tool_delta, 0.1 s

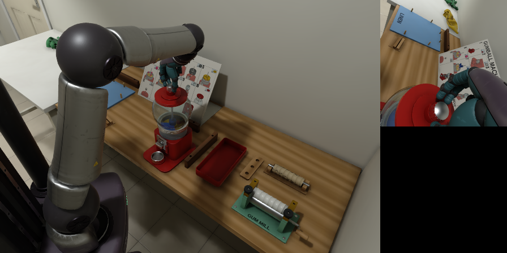R -68 502 769, 1 100 -1, -50 1 86, 34, tips 14 22 124, 24 71 125, 6 71 126, -10 40 66, -22 39 60. Base. Camera 823, 0 67 74, 100 0 0

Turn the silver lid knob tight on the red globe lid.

R499499501498500451499t500500500i500500500m500500500r500500499l500500500 B500500500
